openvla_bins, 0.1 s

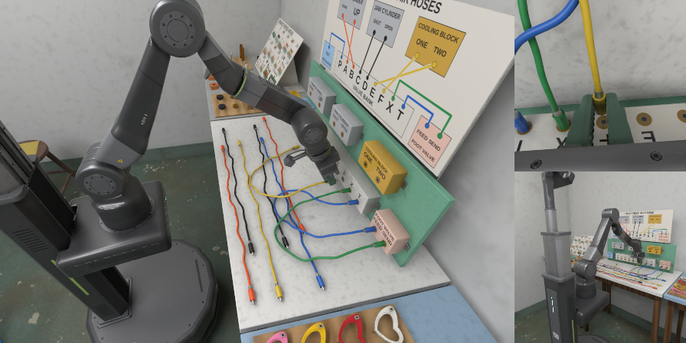R 228 24 815, 43 60 67, -20 -66 72, 12. Base. Camera 1439, 0 -74 -68

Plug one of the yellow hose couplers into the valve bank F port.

130 128 128 128 128 128 0 128 128 128
